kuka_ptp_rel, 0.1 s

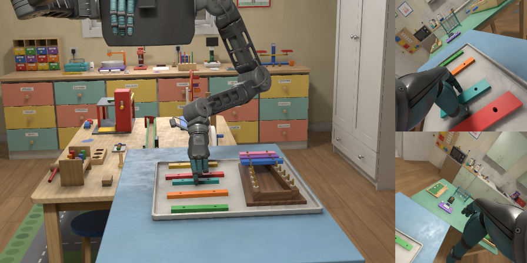R joints 90 20 -71 86 56 -91 60, 625 -28 498, 0 0 -100, 100 0 0, 96, tips 15 -12 123, 21 106 124, 4 106 125, -13 107 122. L joints -7 28 -39 110 -11 -60 51, 395 139 24, 0 0 -100, -100 1 0, 20, tips 15 -22 124, 15 -72 125, 6 -43 74, -10 -40 66. Torso joints 455. Camera 1924 67 555, -97 5 -24, 6 100 -2

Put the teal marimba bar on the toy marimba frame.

L: PTP_REL {A1 0.07, A2 -0.01, A3 0.02, A4 -0.24, A5 0.04, A6 0.19, A7 0.00}
L: GRIP(16.7)
L: SET_thumb({thumb_x -0.1, thumb_y -3.6, thumb_z 0.2})
L: SET_index({index_x 0.1, index_y 3.1, index_z 0.0})
